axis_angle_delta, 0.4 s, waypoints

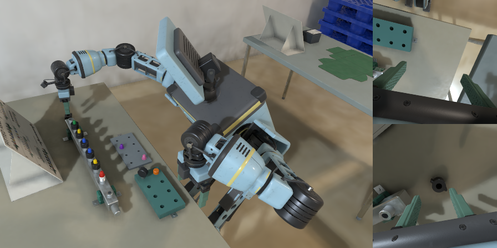R 546 -563 73, -1 1 -100, -24 -97 -1, 58. L 382 290 257, 0 1 -100, 0 100 1, 110. Base. Camera 783 802 994, -46 -65 -60, -85 52 8

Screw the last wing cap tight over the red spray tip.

right position: -0.1 -0.9 -2.5; rotation: -0.04 -0.06 1.00 4.4
left position: 0.0 0.0 0.0; rotation: -1.00 -0.05 0.07 0.4
base: 0.0 0.0 0.0
